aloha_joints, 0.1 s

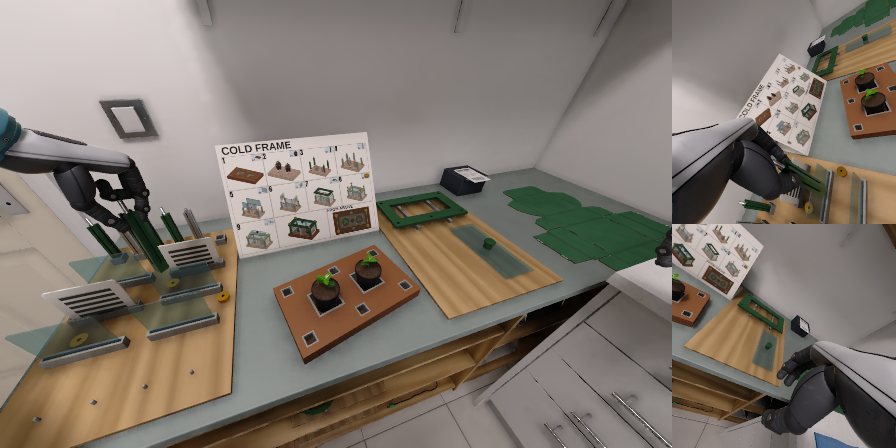R joints 130 95 -84 121 90 -85 23, 425 -427 1051, 0 0 -100, 100 6 0, 46, tips 15 16 124, 24 77 125, 6 77 125. L joints 70 71 -13 123 88 -101 26, 440 342 1074, 0 -1 -100, -96 28 0, 4, tips 15 -33 124, 16 -58 126, 6 -45 62. Torso joints 205. Base. Head 6 37. Camera 199 9 1271, 79 8 -61, 10 -99 0
[1.230, 1.239, -0.228, 2.139, 1.534, -1.767, 0.455, 0.04, 0.015, -0.033, 0.124, 0.016, -0.058, 0.126, 0.006, -0.045, 0.062, 2.261, 1.661, -1.468, 2.108, 1.579, -1.481, 0.394, 0.48, 0.015, 0.016, 0.124, 0.024, 0.077, 0.125, 0.006, 0.077, 0.125, 0.205, 0.000, 0.000, 0.000, 0.101, 0.650]

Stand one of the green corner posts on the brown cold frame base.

[1.375, 1.082, -0.420, 2.141, 1.441, -1.773, 0.518, 0.00, 0.017, -0.049, 0.119, 0.018, -0.042, 0.120, 0.006, -0.045, 0.062, 2.261, 1.662, -1.469, 2.109, 1.579, -1.479, 0.394, 0.48, 0.015, 0.016, 0.124, 0.024, 0.077, 0.125, 0.006, 0.078, 0.125, 0.205, 0.000, 0.000, 0.000, 0.103, 0.650]
